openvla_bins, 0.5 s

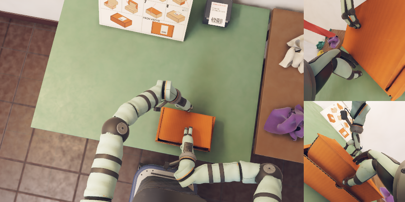R 143 155 1268, 6 -14 99, 18 -97 -14, 58, tips 13 4 105, 18 74 105, 3 75 105. L 137 26 1336, 3 12 99, -92 -38 7, 18, tips 12 -24 105, 18 -55 105, 4 -55 106. Base. Camera 2160, 0 -18 -98

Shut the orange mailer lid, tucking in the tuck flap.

126 133 132 88 122 129 181 127 125 128 128 129 128 128 128 128 126 127 125 129 129 127 57 128 128 128 127 128 128 128 128 128 128 128 128
